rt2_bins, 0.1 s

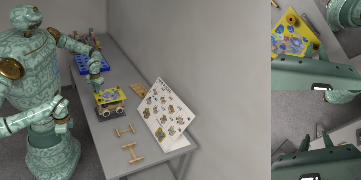R 373 -368 222, 1 0 -100, -26 97 0, 42. L 391 79 176, 0 0 -100, -93 36 0, 19. Base. Camera 744 -973 1008, -6 80 -59, 99 12 6

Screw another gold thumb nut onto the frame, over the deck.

0 128 128 128 128 128 128 157 128 128 128 128 128 128 184 128 128 128
